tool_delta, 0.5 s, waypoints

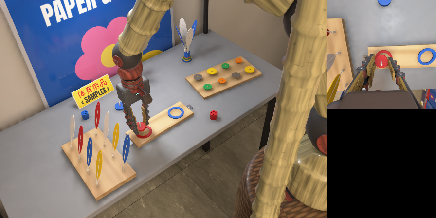R -137 813 774, 0 100 0, 80 0 60, 35. Base. Camera 873, -5 70 72, 100 7 0

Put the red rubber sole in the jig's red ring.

R495507521500500500499 B500501500
